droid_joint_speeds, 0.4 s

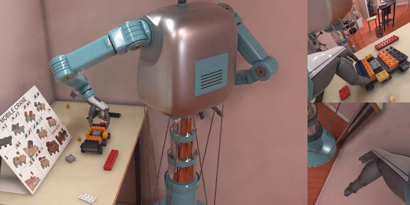R joints -50 14 -4 122 -2 -52 -10, 93 -275 -12, -28 -30 -91, 87 33 -38, 96, tips 15 -12 123, 21 106 124, 4 106 125. L joints 52 56 -91 93 -80 79 81, 236 311 71, -22 22 -95, 71 71 0, 38, tips 16 -10 124, 16 -82 125, 6 -44 63. Torso joints 436. Base. Camera -1194 1030 982, 72 -52 -45, -59 -81 -1

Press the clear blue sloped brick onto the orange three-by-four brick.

[0.00, 0.00, 0.00, 0.00, 0.00, 0.00, 0.00, 0.00, 0.000, 0.000, 0.000, 0.000, 0.000, 0.000, 0.000, 0.000, 0.000, -0.02, -0.03, 0.00, -0.06, 0.00, -0.01, -0.03, 0.76, 0.000, 0.000, 0.000, 0.000, 0.000, 0.000, 0.000, 0.000, 0.000, 0.000, 0.000, 0.000, 0.000]
